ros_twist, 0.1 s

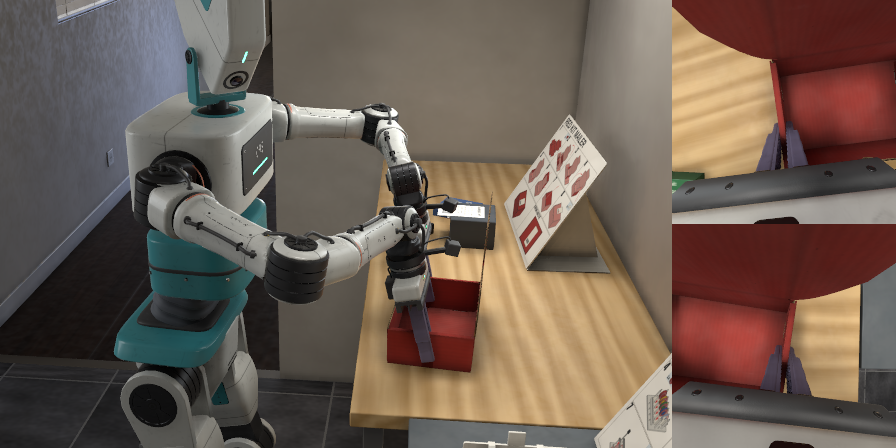R 493 -125 30, 25 -1 -97, -2 -100 1, 9. L 475 105 33, 24 0 -97, -2 -100 0, 9. Base. Camera 571 -1453 830, -17 91 -38, 98 19 1

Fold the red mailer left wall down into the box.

right_twist: {linear: {x: 0.000, y: 0.000, z: 0.000}, angular: {x: 0.00, y: 0.00, z: 0.00}}
right_gripper: {position: 0.000}
left_twist: {linear: {x: 0.000, y: 0.003, z: -0.004}, angular: {x: -0.02, y: -0.02, z: 0.03}}
left_gripper: {position: 0.008}
cmd_vel: {linear: {x: 0.000, y: 0.000}, angular: {z: 0.00}}
